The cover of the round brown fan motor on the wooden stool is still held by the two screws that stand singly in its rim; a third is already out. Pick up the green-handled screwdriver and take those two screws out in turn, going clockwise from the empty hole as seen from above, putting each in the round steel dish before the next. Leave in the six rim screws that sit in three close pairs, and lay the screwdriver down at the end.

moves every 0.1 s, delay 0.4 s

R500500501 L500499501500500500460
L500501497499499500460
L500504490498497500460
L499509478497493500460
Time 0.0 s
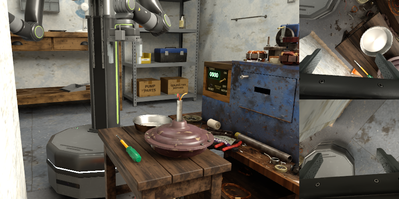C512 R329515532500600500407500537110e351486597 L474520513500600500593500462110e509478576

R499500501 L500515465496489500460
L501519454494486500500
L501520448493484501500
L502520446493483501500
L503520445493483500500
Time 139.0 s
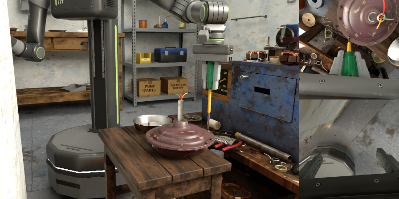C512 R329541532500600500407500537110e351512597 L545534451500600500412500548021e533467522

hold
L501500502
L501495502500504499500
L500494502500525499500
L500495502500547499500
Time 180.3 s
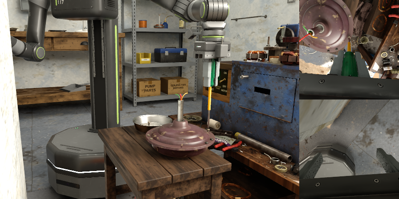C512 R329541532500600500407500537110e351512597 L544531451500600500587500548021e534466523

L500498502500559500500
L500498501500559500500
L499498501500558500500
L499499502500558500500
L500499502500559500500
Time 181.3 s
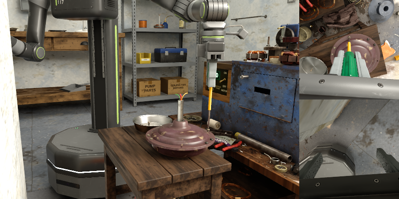C512 R329541532500600500407500537110e351512597 L545532451500600500484500401021e534466523

L499498501500534501500
L499499501500512500500
L500499502
hold
hold
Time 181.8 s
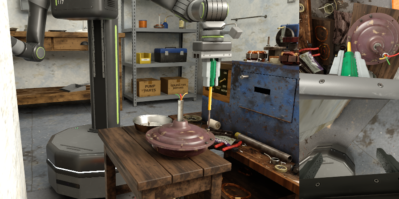C512 R329541532500600500407500537110e351512597 L544531451500600500407500463021e535466523

L499501501
L499504501500496500500
L499503501500476500500
L500501502499453500500
L500501502499443500500
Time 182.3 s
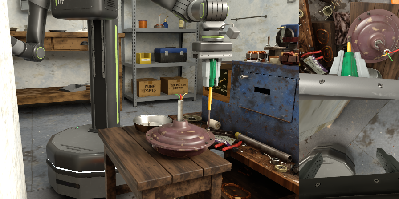C512 R329541532500600500407500537110e351512597 L545532451501600500406501467021e535466523

L500501502499441500500
L500501501500441500500
L500501501500441500500
L499501501499441500500
L499501502499441500500
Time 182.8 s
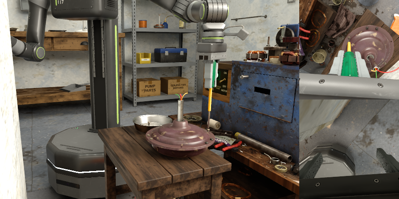C512 R329541532500600500407500537110e351512597 L545532451500600500448500414021e534466523

L499501501499441500500
L499501501499441500500
L500501501499440500500
L500501501499440500500
L500501501499441500500
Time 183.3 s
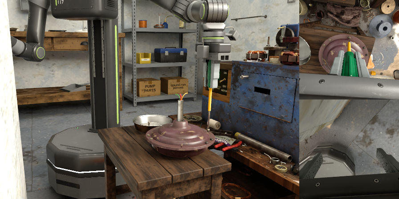C512 R329541532500600500407500537110e351512597 L545532451500600500554500416021e534466523

L500501501499441499500
L500501501499441499500
L500501501499441500500
L500501502499441500500
L500501502499440500500
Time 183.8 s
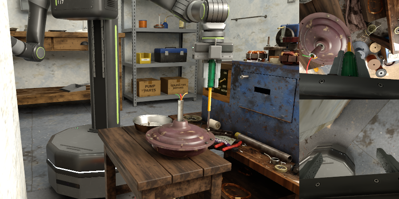C512 R329541532500600500407500537110e351512597 L545532451500600501599500512021e534466523

L500501501499441499500
L500501501499441499500
L500501501499440499500
L500501502499440500500
L500501502499441500500
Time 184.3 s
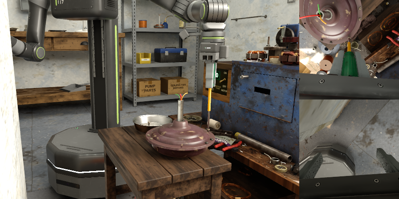C512 R329541532500600500407500537110e351512597 L545532451500600500533500594021e534466523

L500502501499441499500
L500502501500441499500
L500502501499445500500
L500502502499465500500
hold
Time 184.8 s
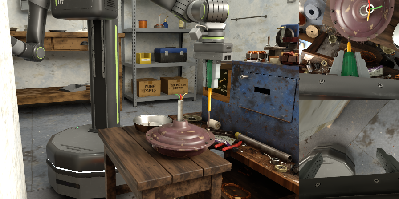C512 R329541532500600500407500537110e351512597 L544532451500600500430500571021e534466523

hold
hold
L500498502
L500494502500503499500
L499494502500524499500
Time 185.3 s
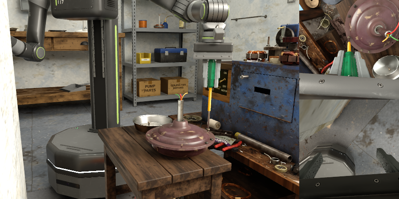C512 R329541532500600500407500537110e351512597 L545532451500600500401500516021e534466523

L499496502500547500500
L500498501500556500500
L500498501500558500500
L499498501500558500500
L499498502500558500500
L499498502500558500500
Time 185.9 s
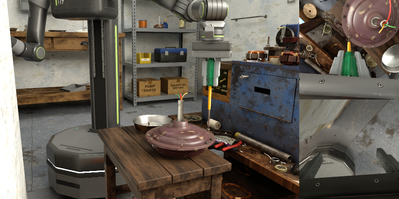C512 R329541532500600500407500537110e351512597 L544531451501600500413500550021e535466523

L500499501500558500500
L500499501500559500500
L499499501500559500500
L499498502500558500500
L499498502500558500500
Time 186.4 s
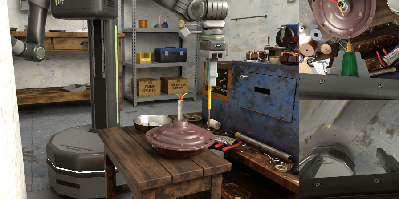C512 R329541532500600500407500537110e351512597 L544531451501600500506500600021e535465524

L500498502500558499500
L500499501500558499500
L500499501500559500500
L499498501500559500500
L499498502500558500500
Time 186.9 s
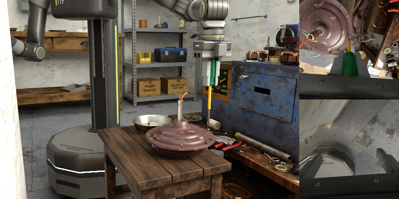C512 R329541532500600500407500537110e351512597 L544531451500600500592500538021e535465524

L500498502500558499500
L500499502500559499500
L500499501500559500500
L499499501500558500500
L499498501500558500500
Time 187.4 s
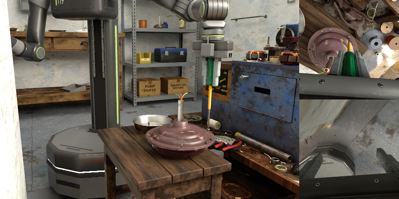C512 R329541532500600500407500537110e351512597 L544531451500600500575500434021e535465523

L499498502500558500500
L499498502500558500500
L500499502500559500500
L500499501500555500500
L499498501499534500500
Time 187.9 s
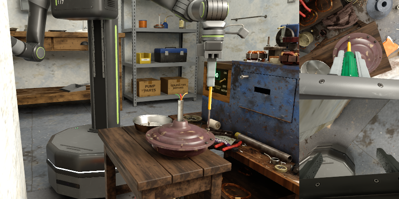C512 R329541532500600500407500537110e351512597 L545531451500600500473500404021e535465523

hold
hold
L500499501500500500500
hold
hold
